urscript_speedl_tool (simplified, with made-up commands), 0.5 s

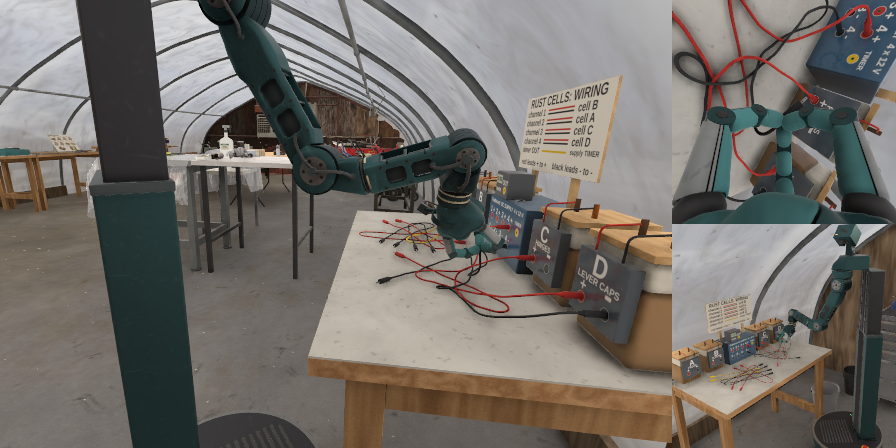R 318 225 681, 64 69 34, 75 -66 -8, 1, tips 0 -10 137, 6 3 134, -9 5 137. Base. Camera 327, 1 25 97, 100 -2 0

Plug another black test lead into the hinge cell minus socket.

speedl(in_tool([-0.029, 0.039, 0.044, -0.32, -0.70, 1.03]), a=5)
rq_move(255)
set_thumb([0.000, 0.000, 0.000])
set_index([0.000, 0.000, 0.000])
set_middle([0.000, 0.000, 0.000])
set_base([0.000, 0.000, 0.000])
